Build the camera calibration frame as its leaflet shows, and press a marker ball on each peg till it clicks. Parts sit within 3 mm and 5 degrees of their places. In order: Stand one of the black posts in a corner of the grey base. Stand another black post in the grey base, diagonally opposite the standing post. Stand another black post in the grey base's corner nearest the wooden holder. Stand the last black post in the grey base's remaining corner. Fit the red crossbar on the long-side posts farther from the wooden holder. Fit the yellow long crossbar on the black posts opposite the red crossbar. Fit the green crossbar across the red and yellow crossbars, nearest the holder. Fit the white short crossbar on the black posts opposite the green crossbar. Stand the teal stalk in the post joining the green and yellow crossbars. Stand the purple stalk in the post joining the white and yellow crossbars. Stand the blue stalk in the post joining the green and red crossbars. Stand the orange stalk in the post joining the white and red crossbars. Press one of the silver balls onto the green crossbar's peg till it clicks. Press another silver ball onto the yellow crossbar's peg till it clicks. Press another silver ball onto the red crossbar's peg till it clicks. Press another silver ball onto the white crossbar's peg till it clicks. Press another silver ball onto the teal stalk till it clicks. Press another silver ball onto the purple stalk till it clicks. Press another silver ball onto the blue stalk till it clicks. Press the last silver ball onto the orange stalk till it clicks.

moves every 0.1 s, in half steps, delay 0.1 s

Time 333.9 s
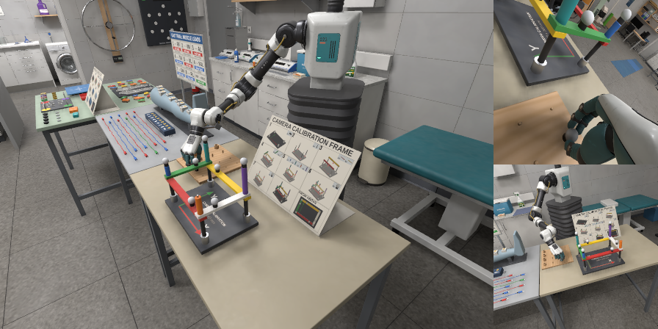C530 R437654512500600500458500409015t515532624i524562625m506561625r490540561l479540556e497592595

R499466496t500507498i499496499m500497499l500500498
R496452493t500505499i499497500r500501498l500500498
R488436486500502500500t500504499i499498499m500498499l500501498
R480418476r499502500l500501499
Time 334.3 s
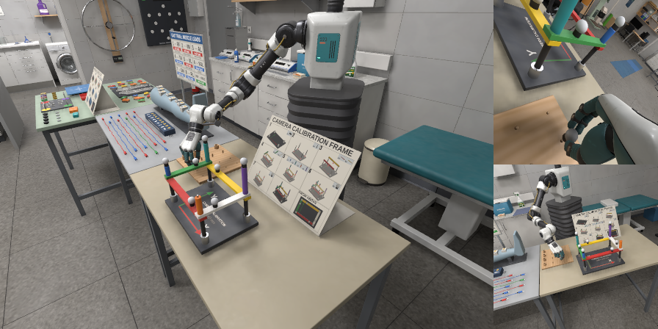C530 R437648512500600500458500409017t515531624i524563625m506562625r490540559l479540553e495589596

R473404467500502500500t500503499i500498499m500499500l500500501
R470396460500502500500r500500502
R468394461500504500500l500499502
R468392461i500499500r500499502
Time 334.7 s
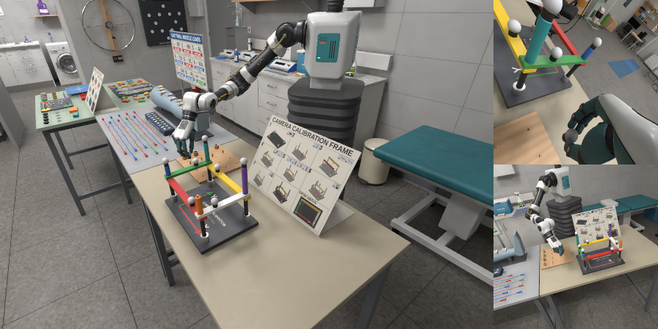C530 R431631506500600500457500410018t515530624i524563625m506562625r490542559l478541553e488584593

R468394463t500503500l501500502
R471402466500502500500r500500501
R476418471r500500501
R484434477
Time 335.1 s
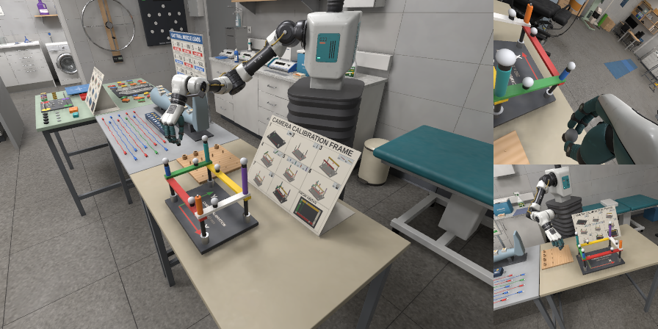C530 R425612499500600500455500411018t515530624i524563625m506562626r490541561l479540555e482579584

R490454484
Rl500499501
Rt501502499
Rr500500501
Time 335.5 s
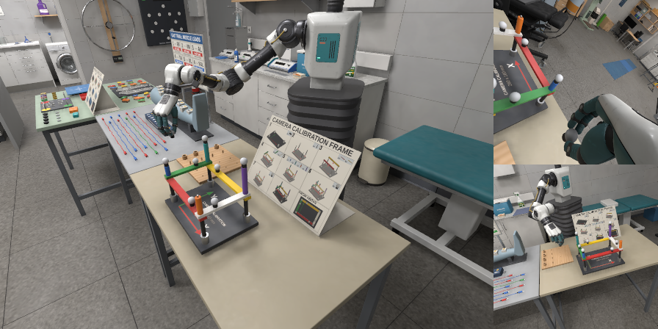C530 R422603495501600500455500411018t515530625i524563625m506562626r490541561l479540556e481577577

R502496501
hold
hold
B501502504
